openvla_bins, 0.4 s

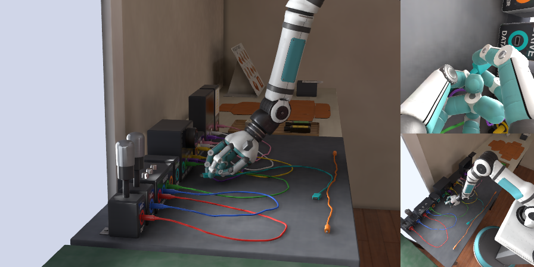R 45 121 1749, -66 75 -2, -47 -39 79, 21, tips 0 13 126, 23 -7 146, 14 20 146, 15 -9 106, 22 8 82. Base. Camera 519, 0 -98 -21

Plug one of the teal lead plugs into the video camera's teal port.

128 122 131 128 181 141 46 128 128 128 128 128 128 128 128 128 128 128 128 128 128 128 128 128 128
